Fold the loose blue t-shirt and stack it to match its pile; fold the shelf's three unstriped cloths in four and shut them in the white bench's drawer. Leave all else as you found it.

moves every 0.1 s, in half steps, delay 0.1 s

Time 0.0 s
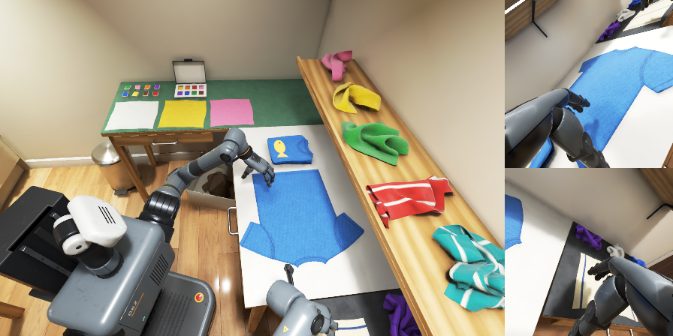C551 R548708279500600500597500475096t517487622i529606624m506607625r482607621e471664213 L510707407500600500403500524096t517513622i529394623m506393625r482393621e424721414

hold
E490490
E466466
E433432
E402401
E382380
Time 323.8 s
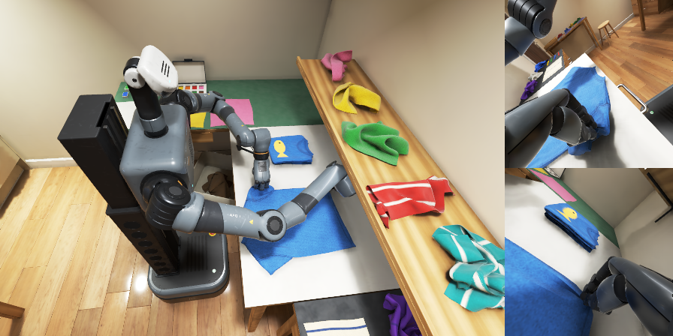C551 R588720406505600507501493600000t513543623i523545623m506553626r487548621e514666331 L512714404499600506483494598000t515462624i524449625m506449625r487453621e461676496

R501490488508498501500 L506478467508498503500
R502492486510500501500 L509478461508498501500
R502494484510500499500t509536480 L510482455508500499500
R504494484510498499500 L510484453508500501500
R504494484508498501500 L510486455508498501500
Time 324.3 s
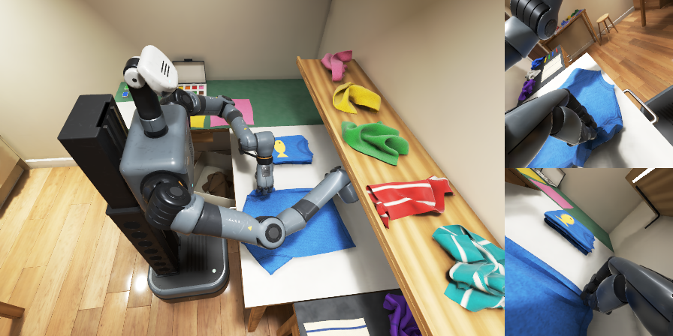C551 R589718403505599516500484599000t513543623i523545623m506553626r487548621e514667327 L514709393497599513483486598000t515461624i524449625m506448625r487453621e474676487

R502496486508498501500 L509492457508498501500
R502500486510498499500 L507498459506498501500
R502502486510500499500 L507502459506500501500
R501502488510500501500 L507508461506500501500
R501502488510498501500 L507510461506498501500
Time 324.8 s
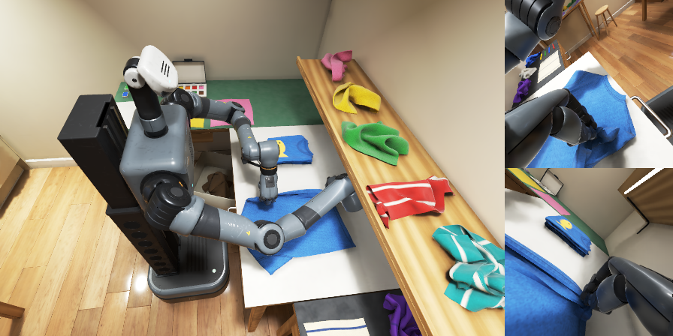C551 R590717400505597525499475597000t513543623i523545623m506553626r487548621e512669324 L517708381496598520482479596000t515461624i524449625m506448625r487453621e484676475

R501504488508498501500 L507512463506498501500
R503504488508500499500 L506514465506500501500
R503504488508500499500 L506514467506500499500
R502506486508498501500 L506516468506498499500
R501506488508498501500 L506516470506498501500
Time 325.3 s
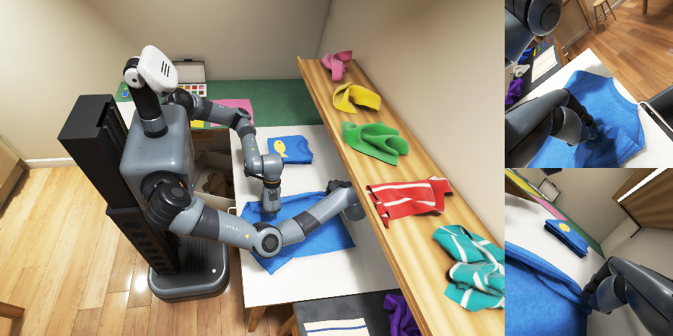C551 R591718397504594533498467594000t513543623i523545623m506553626r487548621e512670324 L519711372494596527481473594000t515461624i524449625m506448625r487453621e490675464

R501506490508500499500 L505516474504500500500
R501506492506500499500 L505516476504500500500
R501506492506500501500 L505518476504500500500
R501508492506500501500 L505518478504500500500
R501508492506500501500 L502518482504500500500
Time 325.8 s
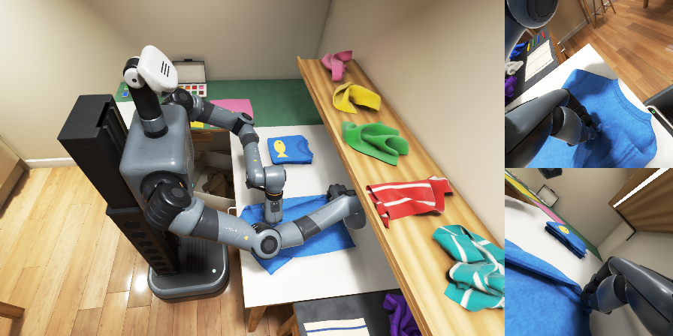C551 R591720394504592539498461592000t513543623i523545623m506553626r487548621e511672324 L520716365493595531481468593000t515461624i524449625m506448625r487453621e493675456

R501508492504500500500 L502516484
R501506494504500500500 L503514488502500500500
L501508492
R500500498
L500500500
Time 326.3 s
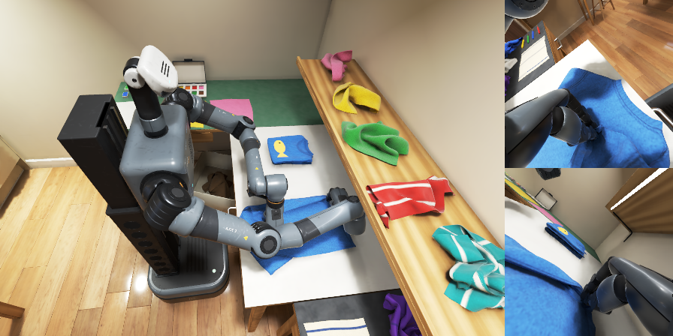C551 R591721393503590543498458590000t513543623i523545623m506553626r487548621e511672324 L521720361492594534481466592000t515461624i524449625m506448625r487453621e493676453

hold
hold
R500500496 L500500496
R501500492500500498500 L501500492
R501500488 L501500490500500498500
R501500488 L501500488
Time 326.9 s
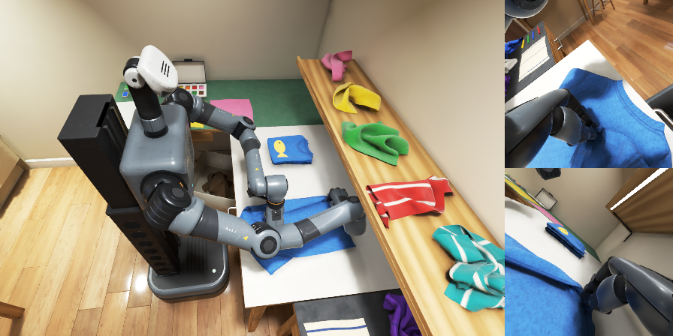C551 R591721392504590543497458591000t513543623i523545623m506553626r487548621e511672323 L521720360493594533481466592000t515461624i524449625m506448625r487453621e494675451

R501502490 L501498488
R501502492 L501498490
R501500494
hold
hold
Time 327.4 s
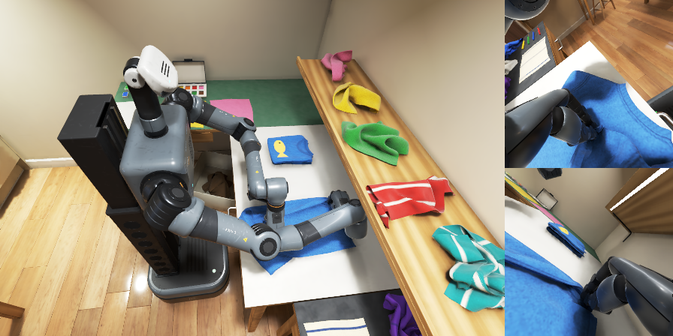C551 R592721389504590543497458590000t513543623i523545623m506553626r487548621e511672323 L521720358493594534481466592000t515461624i524449625m506448625r487453621e494675449

hold
Rt508532483i499484492m500487493r500501501 Lt507462480i498522489m500511494r500499500
Rt506517492i500496497m500495496r499506501 Lt504478490i499507497m500502497r499493501
R500498502t504496499i501511501m500505498r499508500 Lt502500498i501494499m500491499r499483502
Rt504487501i502516502m500509499r499512500 Lt501511499i501487499m500488499r499487500
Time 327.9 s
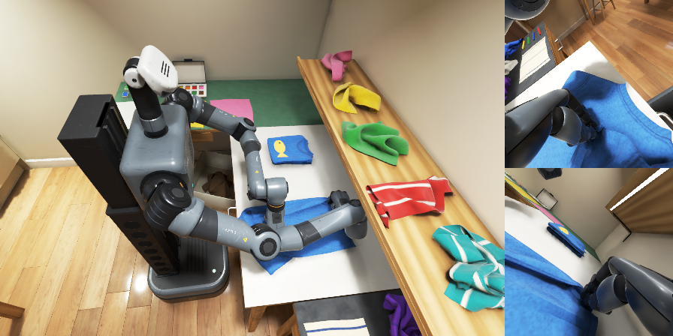C551 R592721389504590543497458590000t514543622i524549624m506555625r487553621e511672323 L521720358493594533481466592000t516460623i524446626m506445624r487446622e494675450

Rt504485501m500509499r499508499 Lt502513500i501486499m500488500
Ri501509501r499508500 Lt501513500r500495499
Rt500496501m500502500 Lt500505500i500497500m500498500
Rt499498501 Lt499500500
Li500502500m500501500
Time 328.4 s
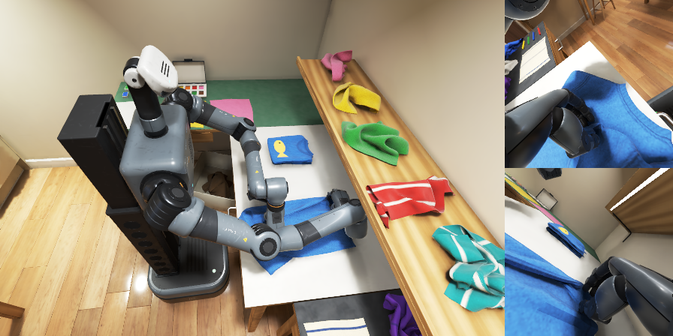C551 R592721389504590543497457590016t517531624i525563625m506563624r486564621e511672323 L521720358493594533481466592022t517473623i525434624m506434624r486435621e494675450

R500500498 L500498500t500499500
hold
R500498500
hold
L500498500
hold
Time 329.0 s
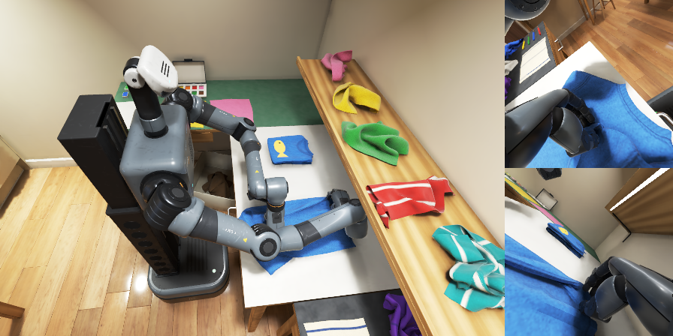C551 R592721389504590543497458591016t517530624i525563625m506563624r486564621e511672323 L521719358493594533481466592020t517472623i525435625m506435624r486435621e494675449

R500498500
hold
hold
R500500496496500500500i500501500 L501500494498502500500t500502500i500498500m500498500r500498500
R501500492494500499500t500499500i500502500m500502500r500502500 L501500490494502499500t500506500i501494500m500494500r499494500
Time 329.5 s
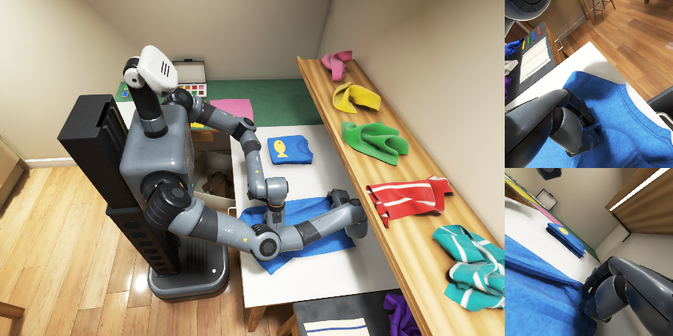C551 R592721389504591542497458591016t517530624i525563625m506563624r486564621e511672322 L521719358493594533481466592020t517472623i525435625m506435624r486435621e494675449

R501500488494500499500i500502500 L502500486490502499500
R502500486494500499500r500501500 L502502484490502497500
R504500484492500499500t500499500 L502502482488502497500
R504500482490500501500 L502500480488504499500
R505500478490500501500 L503500478486504498500
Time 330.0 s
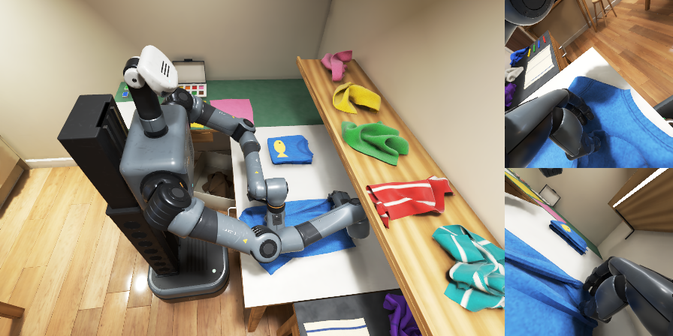C551 R593721385505593536497464593019t517529624i525565625m506565624r486565621e511671321 L522719353496597525483475595032t517478623i526429625m506429624r485429621e493677449

R505498474490500501500t500499500 L503500478486504498500
R506496470490500501500t500498500 L503498476488504499500
R506492468488500499500 L503496472490506499500
R506490465486500498500t500499500e504484480 L505492472490510499500
R507486459486500500500t500501500 L505488472490510499500
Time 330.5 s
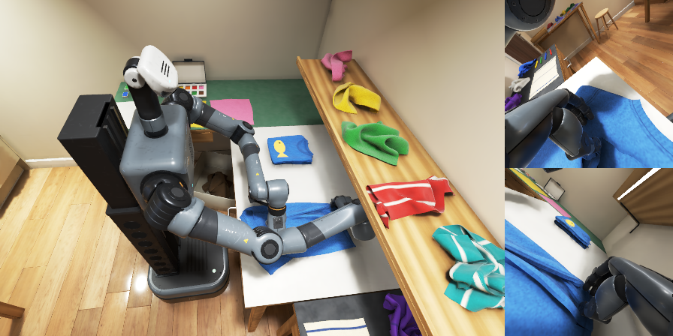C551 R594720377505596526497474597020t517528624i525565625m506565624r486565621e512667317 L523719346498599514488486598032t517478623i526429625m506429624r485429621e493678446

R507484459488500500500t500501500 L503488472490508499500
R507486459488500500500 L503490472490508499500
R507492457486500500500 L503492472492510499500
R507496457488500500500 L503494472492510499500
R507498459490502499500 L503496472494510499500
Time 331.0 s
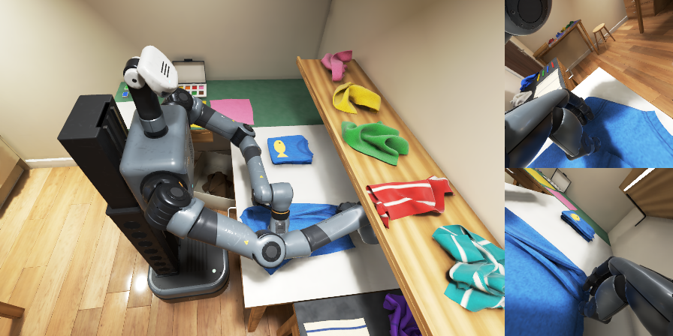C551 R597717365505599513498487599019t517529624i525565625m506565624r486565621e513663314 L525716338500600506497494600032t517478623i526429625m506429624r485429621e493677441

R507500459490502499500 L503498474496510500500
R507500461490502501500 L503496476496510500500
R507498463490502501500 L503498478496510501500
R504500464492502501500 L502498480496510500500
R504500466492502499500 L501498480498508500500
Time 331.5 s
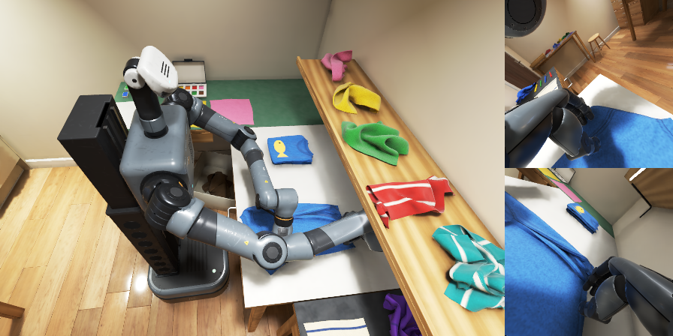C551 R599717353505600504499496600019t517529624i525565625m506565624r486565621e514661313 L526716331500600502506498600032t517478623i526429625m506429624r485429621e494676435

R506500470494502499500 L500500482498506500500
R503500476494502499500 L502500486498506500500
R501498488 L501498492
hold
hold
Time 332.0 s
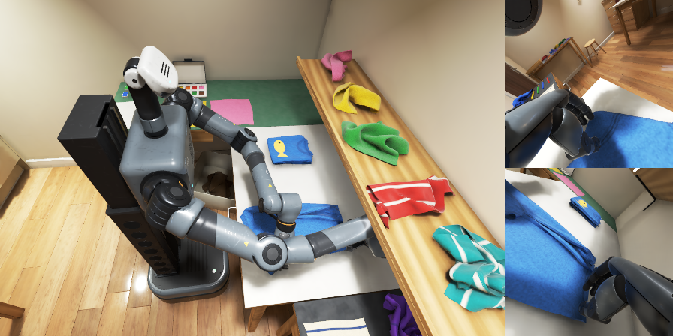C551 R600717347506600499501500600019t517529624i525565625m506565624r486565621e513660311 L526715327500600500512500599032t517478623i526429625m506429624r485429621e495674432

hold
hold
hold
R500506498t500499500i500501500m500501500r500501500 L498508498
R500512496500500502500 L499516494
R499516494i500501500 L497520492
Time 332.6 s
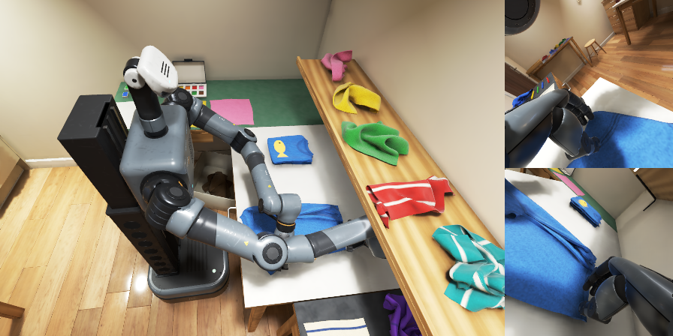C551 R600718346505600499501501600021t517528624i525565625m506566624r486566621e514660313 L526717327500600500511500599032t517478623i526429625m506429624r485429621e494675431

R499518494 L497520492
R499518492502500500500 L497518492
R499514494 L497516494
L499508496
R500502500
